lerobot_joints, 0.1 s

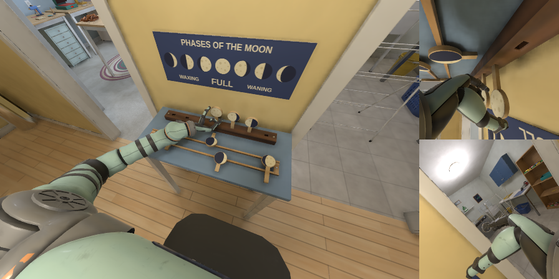R joints 9 130 27 134 -154 61 -6, 483 -224 1317, 80 59 -5, 59 -81 -3, 81, tips 13 -10 103, 18 89 104, 3 90 105. L joints 24 49 -32 100 -65 13 -34, 570 177 907, 86 -35 37, -1 72 70, 45, tips 13 0 104, 12 -79 105, 5 -37 62. Torso joints 232. Base. Head 20 46. Camera 139 27 1347, 54 23 -81, 34 -94 -5
{"right_j1.pos": 8.7, "right_j2.pos": 130.1, "right_j3.pos": 27.5, "right_j4.pos": 133.6, "right_j5.pos": -153.8, "right_j6.pos": 61.3, "right_j7.pos": -6.1, "right_grip.pos": 100, "right_thumb_x.pos": 12.6, "right_thumb_y.pos": -10.3, "right_thumb_z.pos": 103.3, "right_index_x.pos": 17.8, "right_index_y.pos": 89.0, "right_index_z.pos": 104.3, "right_middle_x.pos": 3.4, "right_middle_y.pos": 89.6, "right_middle_z.pos": 105.3, "left_j1.pos": 24.2, "left_j2.pos": 49.0, "left_j3.pos": -32.0, "left_j4.pos": 100.2, "left_j5.pos": -65.4, "left_j6.pos": 12.7, "left_j7.pos": -33.9, "left_grip.pos": 56, "left_thumb_x.pos": 12.7, "left_thumb_y.pos": 0.1, "left_thumb_z.pos": 104.1, "left_index_x.pos": 12.4, "left_index_y.pos": -78.8, "left_index_z.pos": 105.3, "left_middle_x.pos": 5.5, "left_middle_y.pos": -36.6, "left_middle_z.pos": 62.0, "t1.pos": 232.2, "forward.pos": 0.0, "left.pos": 0.0, "turn_left.pos": 0.0, "pan.pos": 19.8, "tilt.pos": 46.5}

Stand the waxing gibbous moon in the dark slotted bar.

{"right_j1.pos": 8.7, "right_j2.pos": 130.1, "right_j3.pos": 27.5, "right_j4.pos": 133.6, "right_j5.pos": -153.8, "right_j6.pos": 61.3, "right_j7.pos": -6.1, "right_grip.pos": 100, "right_thumb_x.pos": 12.6, "right_thumb_y.pos": -10.3, "right_thumb_z.pos": 103.3, "right_index_x.pos": 17.8, "right_index_y.pos": 89.0, "right_index_z.pos": 104.3, "right_middle_x.pos": 3.4, "right_middle_y.pos": 89.6, "right_middle_z.pos": 105.3, "left_j1.pos": 23.8, "left_j2.pos": 56.0, "left_j3.pos": -35.6, "left_j4.pos": 107.1, "left_j5.pos": -64.3, "left_j6.pos": 10.5, "left_j7.pos": -27.5, "left_grip.pos": 56, "left_thumb_x.pos": 12.7, "left_thumb_y.pos": -0.2, "left_thumb_z.pos": 104.1, "left_index_x.pos": 12.5, "left_index_y.pos": -79.0, "left_index_z.pos": 105.3, "left_middle_x.pos": 5.5, "left_middle_y.pos": -36.6, "left_middle_z.pos": 62.1, "t1.pos": 232.2, "forward.pos": 0.3, "left.pos": -0.1, "turn_left.pos": 0.0, "pan.pos": 19.8, "tilt.pos": 46.5}
